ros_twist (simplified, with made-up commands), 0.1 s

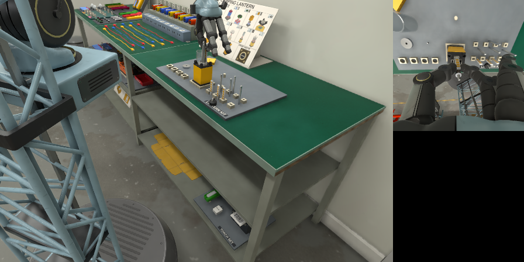R 610 -211 976, -5 -7 -100, -58 -81 9, 5, tips 0 -16 175, 30 103 173, 0 13 177, -30 99 175. Camera -335 -523 1288, 75 27 -60, 36 -93 2

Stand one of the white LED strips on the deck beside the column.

twist: {linear: {x: 0.000, y: 0.000, z: -0.012}, angular: {x: 0.00, y: 0.00, z: 0.00}}
gripper: {position: 0.000}
thumb: {thumb_x: 0.000, thumb_y: 0.000, thumb_z: 0.000}
index: {index_x: 0.000, index_y: 0.000, index_z: 0.000}
middle: {middle_x: 0.000, middle_y: 0.000, middle_z: 0.000}
ring: {ring_x: 0.000, ring_y: 0.000, ring_z: 0.000}
